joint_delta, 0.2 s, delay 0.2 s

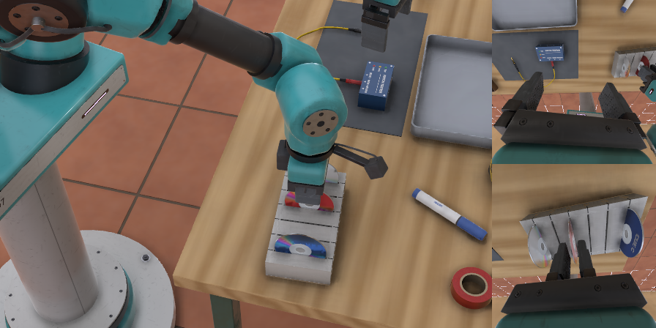R joints -27 54 88 -23 50 26, 662 28 85, 0 1 -100, 30 -95 0, 17. L joints -7 34 86 -22 65 17, 672 280 235, 0 0 -100, 0 -100 0, 94. Camera 969 -658 1014, -34 56 -75, 88 48 -4

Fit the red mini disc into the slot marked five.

R500500500500500500483
